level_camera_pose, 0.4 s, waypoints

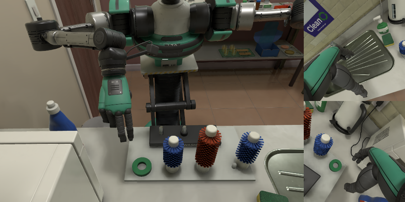R -82 391 367, 0 100 2, 11 2 -99, 67, tips 15 5 124, 23 88 126, 6 88 125, -10 40 66, -22 39 59. L 449 225 417, 0 100 0, -6 0 100, 96, tips 15 12 123, 21 -106 124, 4 -106 125, -13 -107 122, -28 -104 102. Camera 546, -2 64 76, 100 4 0
R479598342500600502511502401067t500500500i500500500m500500500r500500500l500500500 L612556354500600500494500600096t500500500i500500500m500500500r500500500l500500500

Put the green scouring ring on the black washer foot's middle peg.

R488622332501600502514502401068r500501500 L612556355500600500494500600096
